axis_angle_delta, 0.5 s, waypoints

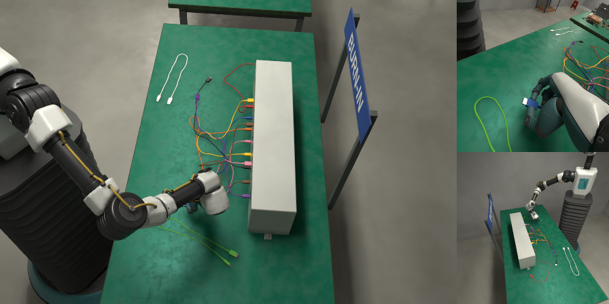R 236 -442 42, -24 18 -95, 61 79 0, 4, tips 19 32 107, 21 57 110, 7 45 63, -10 43 56, -22 42 51. Base. Camera -245 -950 1344, 47 34 -82, 62 -78 3

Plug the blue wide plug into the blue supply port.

position: 5.3 2.4 1.1; rotation: -0.01 0.01 -1.00 34.9; gripper: 0.0; thumb: -0.1 0.6 -0.5; index: 0.0 -1.3 -0.7; middle: 0.0 0.0 0.0; ring: 0.0 0.0 0.0; little: 0.0 0.0 0.0
base: 0.0 0.0 0.0
